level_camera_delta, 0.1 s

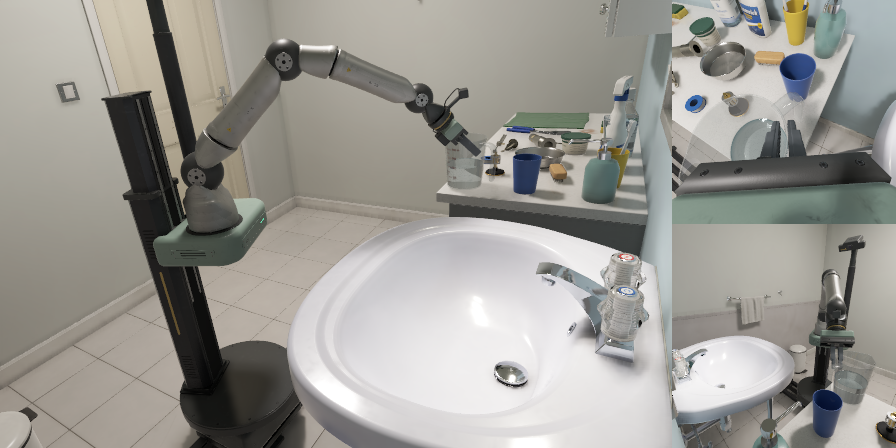R 360 335 1182, 70 71 5, 1 6 -100, 10. Base. Camera 1319, -4 40 91, 100 10 0

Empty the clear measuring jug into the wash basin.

R499472501501500499490 B500500500
